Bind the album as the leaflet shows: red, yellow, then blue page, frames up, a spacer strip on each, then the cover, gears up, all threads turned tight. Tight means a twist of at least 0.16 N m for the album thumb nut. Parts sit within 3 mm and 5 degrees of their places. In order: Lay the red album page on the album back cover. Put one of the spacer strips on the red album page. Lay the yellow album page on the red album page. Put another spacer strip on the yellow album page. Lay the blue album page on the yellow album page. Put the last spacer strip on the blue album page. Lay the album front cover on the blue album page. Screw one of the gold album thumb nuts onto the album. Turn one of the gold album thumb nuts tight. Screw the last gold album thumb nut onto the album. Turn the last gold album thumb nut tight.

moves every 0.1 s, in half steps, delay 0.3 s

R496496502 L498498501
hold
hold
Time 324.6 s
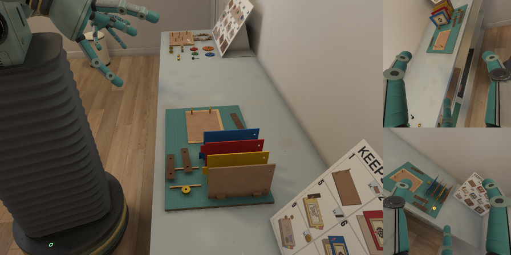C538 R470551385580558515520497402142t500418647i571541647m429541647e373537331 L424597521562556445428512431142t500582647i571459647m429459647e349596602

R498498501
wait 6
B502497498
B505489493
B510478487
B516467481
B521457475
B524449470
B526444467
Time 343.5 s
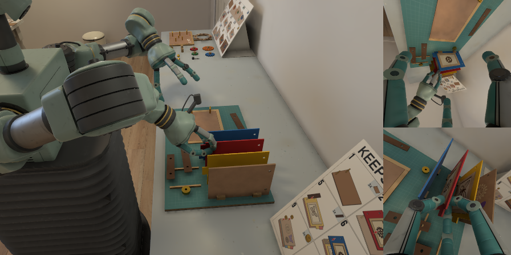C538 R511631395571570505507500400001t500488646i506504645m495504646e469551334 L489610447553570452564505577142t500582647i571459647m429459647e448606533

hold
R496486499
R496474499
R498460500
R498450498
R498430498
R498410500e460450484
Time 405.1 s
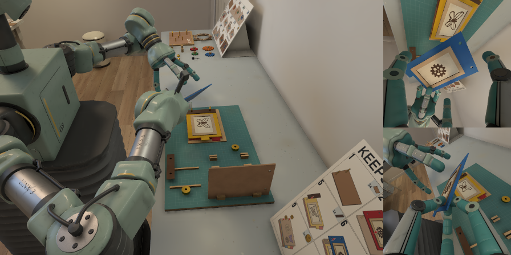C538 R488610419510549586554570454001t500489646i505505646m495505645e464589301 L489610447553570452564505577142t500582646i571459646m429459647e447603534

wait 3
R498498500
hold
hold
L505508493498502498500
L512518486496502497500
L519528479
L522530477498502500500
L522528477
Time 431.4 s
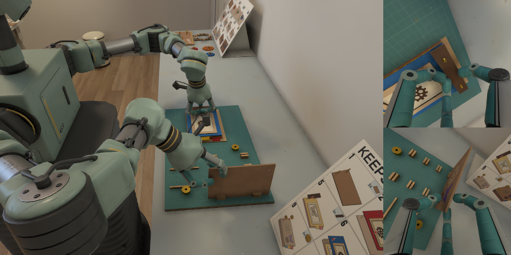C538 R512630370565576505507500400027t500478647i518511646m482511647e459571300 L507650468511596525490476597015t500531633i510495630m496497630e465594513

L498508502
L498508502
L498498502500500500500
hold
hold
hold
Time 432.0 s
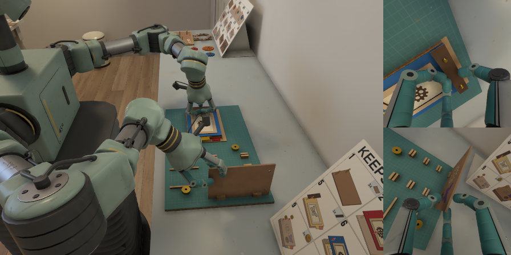C538 R512630370565576505507500400027t500478647i518511646m482511647e459571300 L507650467510596524490477597015t500531633i510496629m496497630e465594513

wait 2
Rt500504499i499499500m502499500 L498498500t500498500
Rt500506499i496497500m504498500 Li502498501m498500500
Rt500506500m504497500 L498496500i508494503m489494502
Rt500504500i496497500m504497500 L498494500t500497500i513492503m483491502
Rt500504500i496498500m504497500 L498486500i513492503m483491502
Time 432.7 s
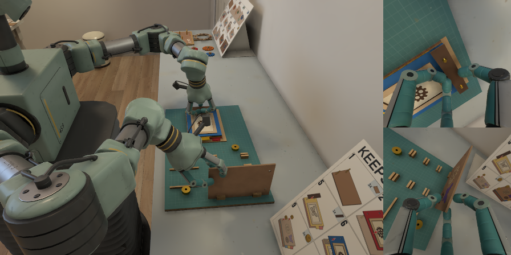C538 R513630370565576505507500400025t500480647i518511646m482510647e459571300 L507650468510596524490477597015t500531633i510495629m496497630e465594513

Rt500505500i496498500m505498500 L498478500i512493502
Ri496498500m505498500 L498462500t500498500
Rt500505500i496497500m505497500 L498450500t500498499i502499500
Rt500500499i496497500m505497500 L498448500t500500499i499500500
Rt500499500i500499500m505496500 L498458500i498501500
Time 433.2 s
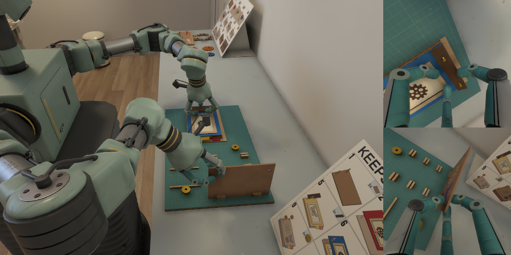C538 R513630370565576505507500400010t500488647i512507647m488507647e459571300 L507648468510596524490477597038t500528633i524486632m478487633e465592513

Rt500502499i498499499m503498498 L498474502
Rt500511495i489493493m511493492
Rt500519490i479488485m520488484
Rt500524485i475485479m525484478
Rt500523486i476485481m524484479
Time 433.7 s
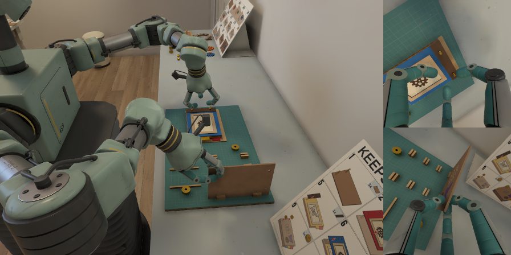C538 R513630370565576505507500400005t500488647i509506647m493505647e459571300 L507639467511596524490477597039t500527632i524486633m477486633e464586513

Rt500522487m523484480
Ri477485482
R498496500 L496496499t500504500i504498500m496498500
R498486500 L493488495495508495500t500507505i511494509m489493509
R498474500 L484478487490516488500t500516513i514492512m486492512
R498462502 L473464478483528479500t500522512i520488511m480488511
R495452503 L462450468478540472500t500527508i520489506m480489506
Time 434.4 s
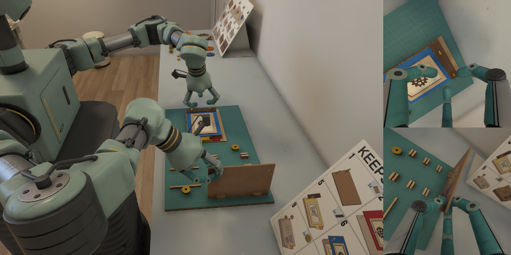C538 R513630370565576505507500400000t500491646i506505645m495505645e459571300 L507639467511596524491477597047t500531634i528484635m473484635e464586514

R493436507502498500500i477485480 L454436459471552465500t500527503i524486503m476486503
R489424517508492503500 L446426454466560458500t500529500i521488501m478488501
R477430543519480509500 L443420449462564456500i515491500m484491500
R465448572532468515500 L443422449462564456500i510494499m490494499
R454470592541458520500t500522486m524484480 L450430454465558460500t500503500
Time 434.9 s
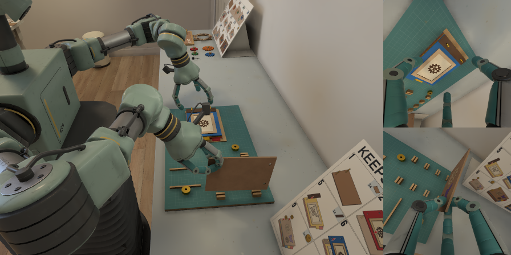C538 R512619371565576507509502400000t500491646i506505645m495505645e456565300 L500627459537593498520494598125t500571647i561465647m439465648e457589525

R451484600545454521500 L459442462471550465500
R448490603547452523500 L470456471480538475500
R448494605549450524500e524558504 L479468479485526482500
R450494606549452524500 L488482488491514491500
R452494602547454521500
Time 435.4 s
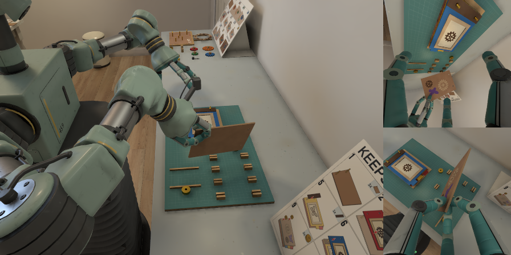C538 R502611392545576546535533412000t500491646i506505645m495505645e456572297 L490612448553574458559504581142t500582647i571459646m429459646e447598535

R456496590542458518500
R462498577536464516500
R471498558527474512500
R480498539519482509500
R489496521512490504500
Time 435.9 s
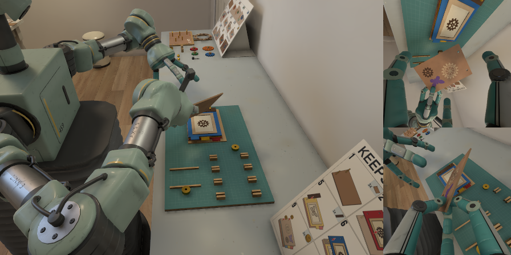C538 R491610414512560579552564444000t500491646i506505645m495505645e463585301 L489610446553570452564505577142t500582647i571459646m429459646e446600536

R493498509
L498496500
hold
hold
hold
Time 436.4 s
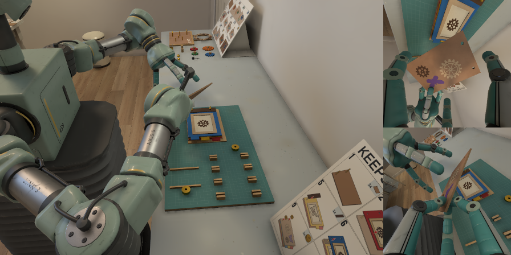C538 R488610420503553585553571454000t500491646i506505645m495505645e466590303 L489610446553570452564505577142t500582647i571459646m429459646e446600536

hold
hold
R496500499
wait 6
L503506492498502498500
L510516487496502497500
L519526481
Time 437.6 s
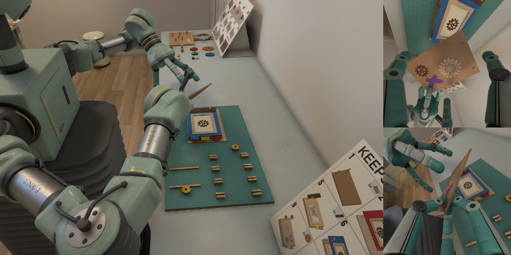C538 R488610420503553585553571454000t500491646i506505645m495505645e466590303 L489610446553570452564505577142t500582647i571459646m429459646e446600536

L524530477498500498500
L522528477
L515522480
L508512489
hold
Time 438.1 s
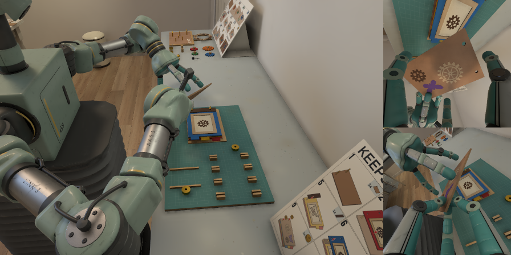C538 R488610420503553585553571454000t500491646i506505645m495505645e466590303 L493616442553568450565505576142t500582647i571459646m429459646e448605534

hold
L498498500
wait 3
Lt500496500i496502500m504502500
Lt500495500i495503500m505503500
Lt500495500
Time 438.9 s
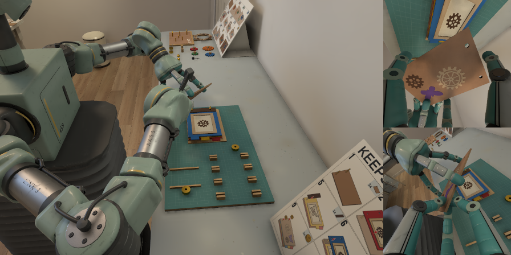C538 R488610420503553585553571454000t500491646i506505645m495505645e466590303 L495618441554568450564505576142t500582647i571459646m429459646e449606532

Lt500496500i496502500m499500500
Lt500499500i498501501m502501501
Lt500498501i494503502m508504502
Lt500494502i489506503m513507503
R498498500 Lt500491503i486508504m514508504
Lm513506503
hold
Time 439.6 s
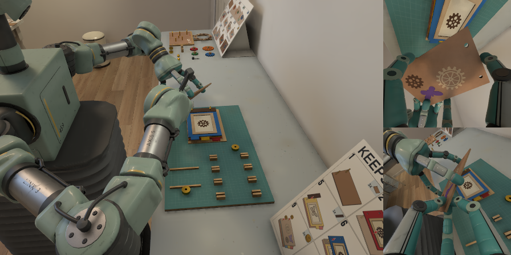C538 R488610420503553585553571454000t500491646i506505645m495505645e466590303 L495618441554568450564505576135t500576647i565463647m434463647e449606532

hold
Rt500511494i487492492m513491491
Rt500501500i499500500m501500500
Rt500499500i501501500m499501500
Rt500498499i502501499m498501499
Rt500497499i503501499m497501499
Rt500492500i507503500m492503500
Rt500490500i509504501m489504501
Rt500493500i508503501
Ri505502501
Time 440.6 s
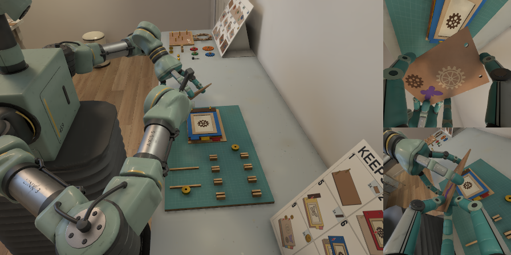C538 R488610420503553585553571454007t500487646i509507645m492507645e466590303 L495618441554568450564505576135t500576648i566464647m434463647e449606532

hold
R497494493
R496486483i501500500m499500500
R497478465498502500500 L500500502500498502500
R498474445496504497500 L503504505503494509500
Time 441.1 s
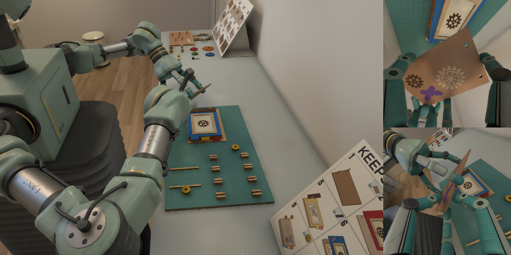C538 R488610419503553585553571454026t500478646i518511646m482511646e466590303 L495618441554568450564505576135t500576648i566464647m434463647e449606532

R503478424489510494500 L509514507506486517500
R511488402481520489500 L515522510511478524500
R517498387474528484500 L520532515513470532500
R520506380470534481500e424464440 L527540520518462541500
R520506378468536481500e427470449 L531546523519456547500
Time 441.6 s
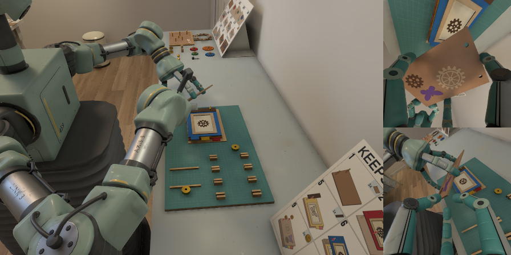C538 R489606406510558581553566447027t500478646i518510646m481511646e458587294 L496621442551574456558508581135t500576648i566464647m434463647e451604531

R520506378468536481500e428478453 L535550525521452552500
R520506378466536481500 L534550527521452552500
R522508378466536481500 L534550527521454550500
R522508378466536481500 L531546525519458545500
R522508378466536481500 L527540522518464539500
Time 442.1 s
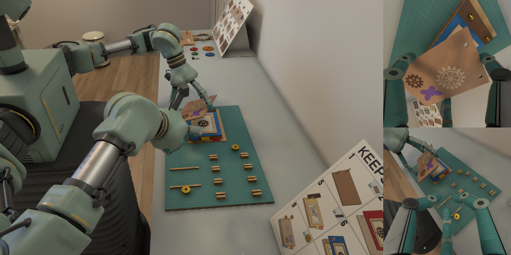C538 R495609377539571559543543421027t500478646i518510646m481511646e441582282 L503632448530594482524511596135t500576648i566464647m434463647e460598521

R522508380468534483500 L520530517514472530500t501492502i486506503
R521506386468534483500 L514520512509480522500t501492502
R518506395470532483500 L507512509506488513500t501492502
R515504411474528486500 Lt501492502
R512504431479522489500 Lt501492502
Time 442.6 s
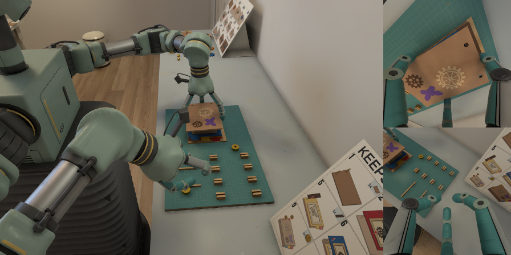C538 R502611349561574528523517404027t500478646i518510646m481511646e428583275 L508641453503600499496501600135t500576648i566464647m434463647e466595511

R509502451485516492500 Lt501492502
R504500470491510495500 Lt502492502
Lt502492502
Lt502492502
Lt502492502i486507503
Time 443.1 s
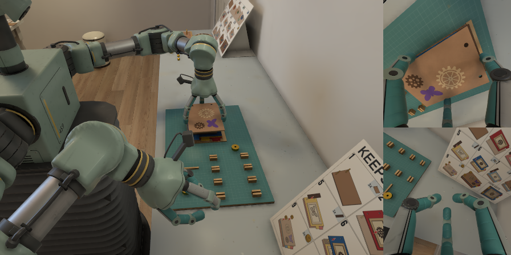C538 R505613333570571506508501400027t500478646i518510646m481511646e424585273 L509642454500600500494500600134t500576648i565463647m434463647e467595509

Lt502493502
Lt502493502
Lt502492502
Lt502492502
Lt502492501m512506503
Lt502492501
Lt502493502i485507503
Lt502493502
Lt502492502
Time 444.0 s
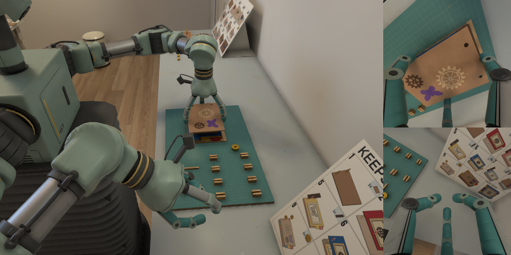C538 R505613332570571505507501400027t500478646i518510646m481511646e424585273 L509642454500600500494500600134t500575648i565464647m434463647e467595509

Lt502492502m512505503
Lt502492502
R497496504 Lt502492502
Lt502492502
Lt502492502
Lt502493502
Lt502493502
Lt502493502
Lt502492502
Lt502492502
Lt502492501m513505503
Lt502492501
Lt502493501
Lt502493502i486507503
Lt502493502
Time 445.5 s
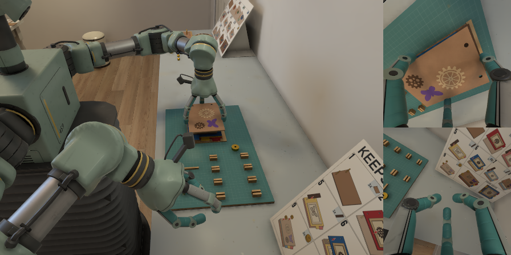C538 R505613332570571505507501400027t500478646i518510646m481511646e424585273 L509642454500600500494500600134t500575648i565464647m434463647e467595509

Lt502493502
L497500510498500502500t502492502
L493502517t502492502
R498496502 L493508519t502493502
L494510515t502493502
Lt502493502
L497502506t502492502
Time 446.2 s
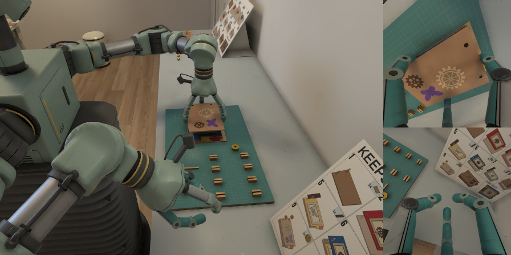C538 R505613332570571505507501400027t500478646i518510646m481511646e424585273 L508643456500600499494501600134t500576648i565464647m434463647e466596511

Lt502492502
Lt502493502
Lt502493502
Lt502493502
Lt502492502
Lt502492501
Lt502493501
Lt502493501
L498502500500502500500t502493502
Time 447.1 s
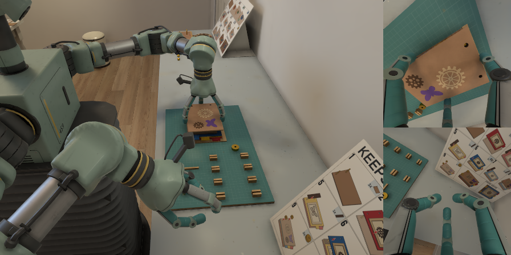C538 R505613332570571505507501400027t500478646i518510646m481511646e424585273 L508644457500600499494501600134t500576648i565464647m434463647e465596512

L496508499t502493502
L496512501t502493502
L496512501t502492502
L498510502t502492502
L498510502498502500500t502493502
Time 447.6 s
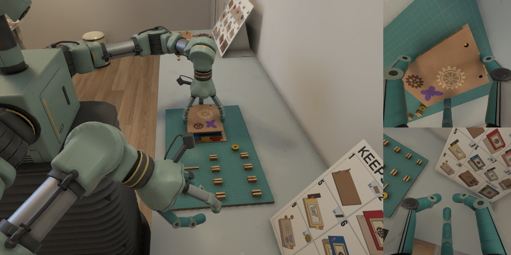C538 R505613332570571505507501400027t500478646i518510646m481511646e424585273 L508646456499600500495500600135t500576648i565464647m434463647e465597512

L498508502t502493502
Lt502493502
L498500502500500500500t502492502
Lt502492502
Lt502493502
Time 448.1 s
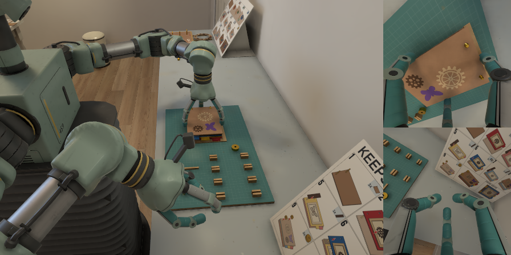C538 R505613332570571505507501400027t500478646i518510646m481511646e424585273 L508648457499600499496501600135t500576648i565464647m434463647e465599513

Lt502493502
Lt502493502
Lt502492501
Lt501496501i492504502m508503502
L498496502t500499500i499501500m501501500
L498494502t500501500i501499500m499499500
L498492502t500503500i502499500m498499500
L498488502t500504501i503498501m497498501
L498476502t500503500
L498464502t500502500i502498500m498499500
L498458502t500501499m500499500
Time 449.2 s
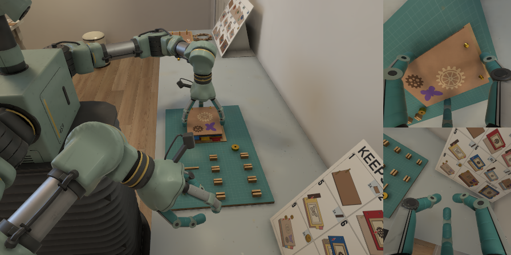C538 R505613332570571505507501400027t500478646i518510646m481511646e424585273 L508648457499600499496501600140t500578648i568462647m431462647e465599512

L498464500
L498476502i501499499
hold
hold
L498498502
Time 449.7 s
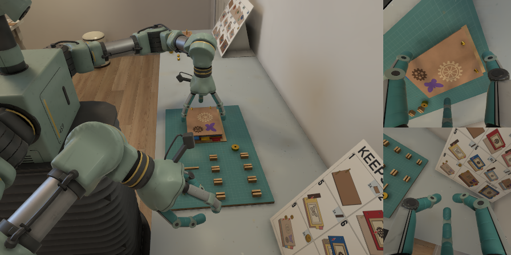C538 R505613332570571505507501400027t500478646i518510646m481511646e424585273 L508641456499600499496501600142t500581647i570460647m429460647e466594512

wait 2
L498494502t500494500i494503501m505503500
L498488502t500489499i489506500m510506499
L498480502t500489500i490506500
L498474500t500491499i491505499m509505499
L503470496t500494500i491505500m510506500
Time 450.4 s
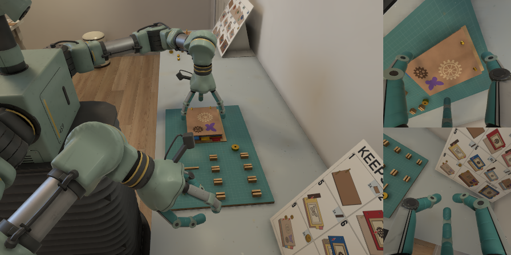C538 R505613332570571505507501400027t500478646i518510646m481511646e424585273 L508640457499600499496501600134t500575647i565463647m435463647e465593512

L505470491500498500500t500495500i490505500m511506500
L513482480500496500500t500494500i490506500m511506500
L521494469500494500500t500493500i490506500m511506500
L527508457500494500500t500492500i490506500m511506500
L531514454500494500500t500492500i490506498m511506497
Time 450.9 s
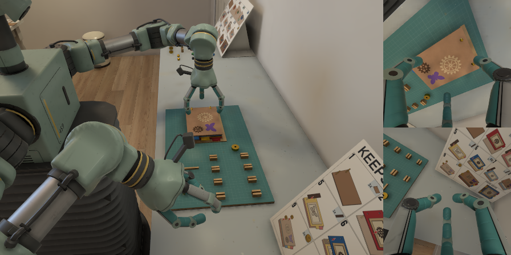C538 R505613332570571505507501400027t500478646i518510646m481511646e424585273 L509634455499600499494501600103t500563647i550471647m451472646e467589510

L532518450500492498500t500492500i490506494m510506493
L534518448500492498500t500491500i490506490m511506488
L534518448500492498500t500491500i489506488m510506489
L534518448500492500500t500488494i490506491m510506493
L534518448500492500500t500488490i492505496m503502498
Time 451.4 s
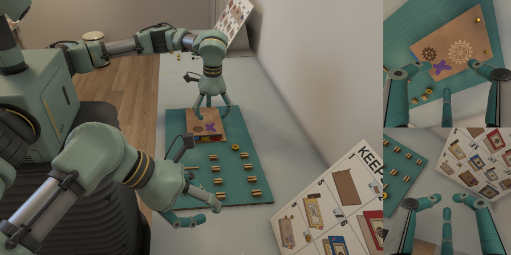C538 R505613332570571505507501400027t500478646i518510646m481511646e424585273 L516638444499600499489501599068t500551647i534481641m468481639e472591498

L534518448500492498500t500488488i497501499m504502500
L532516448500492498500t500489491i497501500m502501500
L529516452500492498500t500491495
L527514455t500497501i498501499m502501499
L526512461498494498500t500503503i495503498m505503498
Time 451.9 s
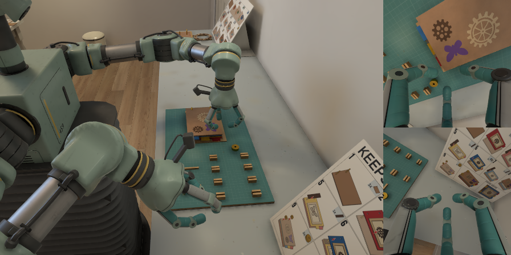C538 R505613332570571505507501400027t500478646i518510646m481511646e424585273 L525642432499600500483500598041t500532634i523486633m477486633e476592482

L521510467t500501499i500501500m501500500
L519508470500494498500t500496498i501500501
L516506476i502499501
L511506481500496500500
L508504487m499500500
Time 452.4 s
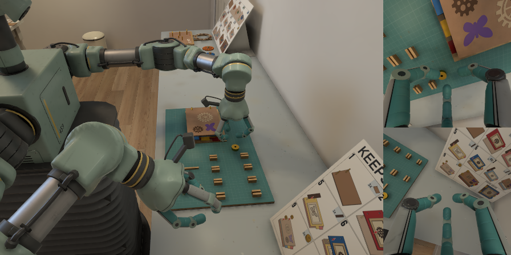C538 R505613332570571505507501400027t500478646i518510646m481511646e424585273 L531646423499600499478500598035t500528633i521488632m479488632e477593469

L504502488
hold
hold
hold
hold
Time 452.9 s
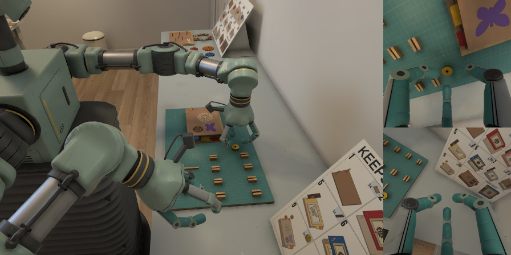C538 R505613332570571505507501400027t500478646i518510646m481511646e424585273 L533647419499600500477500597034t500525633i522488633m478487633e477594462

hold
L498498502
hold
hold
hold
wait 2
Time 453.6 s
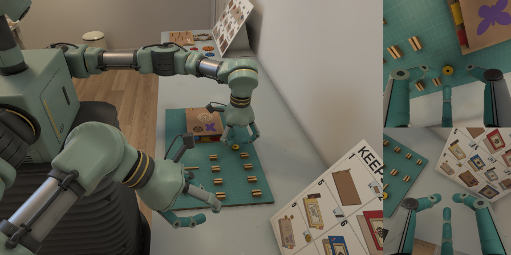C538 R505613332570571505507501400027t500478646i518510646m481511646e424585273 L533647419499600500477500597034t500525633i522488633m478487633e477594462

hold
L495496503
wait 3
L497508504500498498500
L497518504
L497532506
L497536504
L497534504
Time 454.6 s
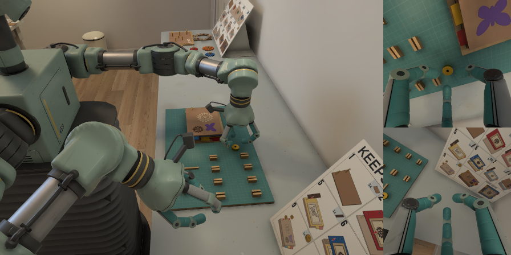C538 R505613332570571505507501400027t500478646i518510646m481511646e424585273 L533648419500600500476500597034t500525633i522488633m478487633e477595463

L498526502
L496514501
hold
hold
hold
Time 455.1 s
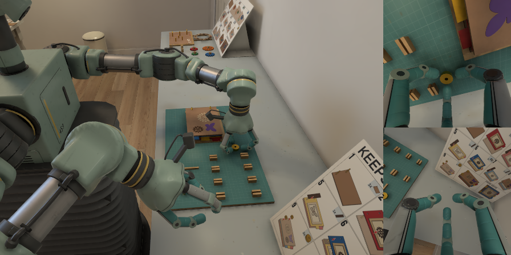C538 R505613332570571505507501400027t500478646i518510646m481511646e424585273 L534655420500600500476500597034t500525633i522488633m478487633e477599463

Lt500495500i496502500m504503500
hold
Lt500495500i496502500m504503500
Lt500496500i496503500m505502500
Li496503500m505502500
Lt500497500i495503500m505502500
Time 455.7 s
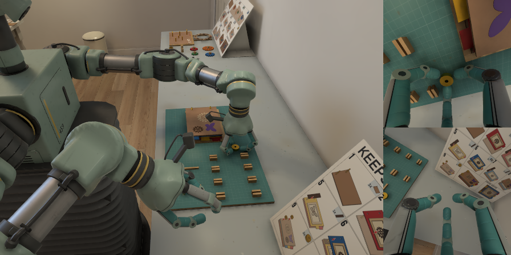C538 R505613332570571505507501400027t500478646i518510646m481511646e424585273 L534656420500600500476500597027t500521633i519489633m481490633e477599463

Lt500500499i499500499m501501499
Lt500498498i496502497m504502497
Lt500496497i493503495m507504495
hold
hold
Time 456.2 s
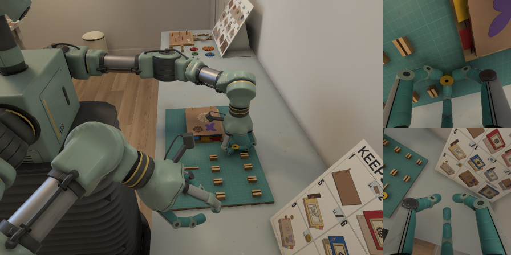C538 R505613332570571505507501400027t500478646i518510646m481511646e424585273 L534656420500600500476500597021t500518633i517491633m484491633e477599463

hold
L498486502
L497476504500498498500
L494464511500494498500
L488458527500488500500
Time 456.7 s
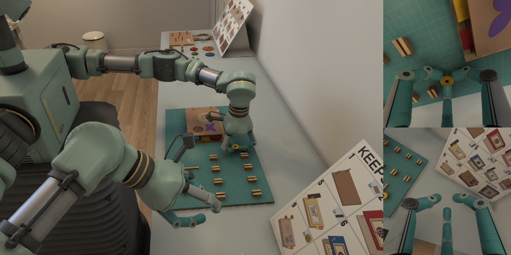C538 R505613332570571505507501400027t500478646i518510646m481511646e424585273 L534655420500600500476500597019t500518632i516492632m484492633e477599463

L482462556500474500500
L475470583500460500500
L467476610500448500500
Re502500500 L463478624498440502500e482514623
L460478632498436502500
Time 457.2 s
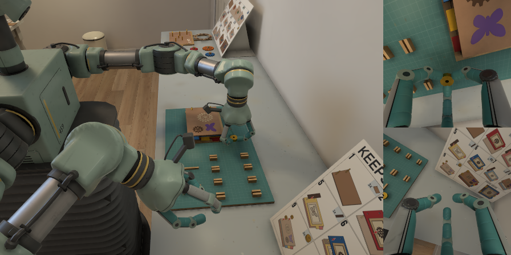C538 R505613332570571505507501400027t500478646i518510646m481511646e424585273 L531648428501600500462500593019t500518632i516492632m484492633e477596474

L460478632500436502500
L462478630500438500500
L463478624500440500500
L468482608500446500500
L473490589500456502500
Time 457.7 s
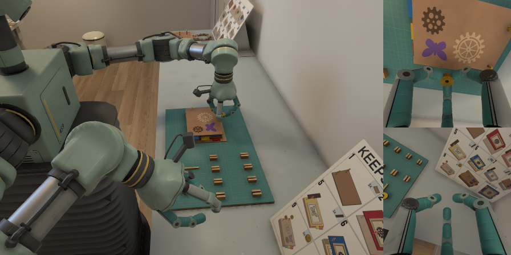C538 R505613332570571505507501400027t500478646i518510646m481511646e424585273 L523644456501600500423501564019t500518632i516492632m484492633e470598502

L484506556500472502500
L490520527
L497520508
hold
hold
